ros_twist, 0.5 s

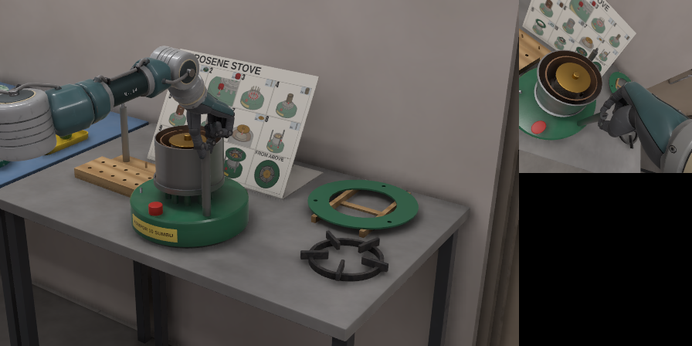R 443 -534 215, -1 -1 -100, 100 -2 -1, 5, tips 11 31 125, 17 58 125, 7 44 69, -10 42 62, -21 40 56. Base. Camera -745 -1508 840, 75 53 -40, 58 -81 1

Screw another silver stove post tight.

twist: {linear: {x: 0.000, y: 0.000, z: 0.000}, angular: {x: 0.00, y: 0.00, z: 0.00}}
gripper: {position: 0.012}
thumb: {thumb_x: -0.006, thumb_y: -0.037, thumb_z: 0.006}
index: {index_x: -0.006, index_y: 0.036, index_z: 0.009}
middle: {middle_x: 0.000, middle_y: 0.000, middle_z: 0.000}
ring: {ring_x: 0.000, ring_y: 0.000, ring_z: 0.000}
little: {little_x: 0.000, little_y: 0.000, little_z: 0.000}
cmd_vel: {linear: {x: 0.000, y: 0.000}, angular: {z: 0.000}}
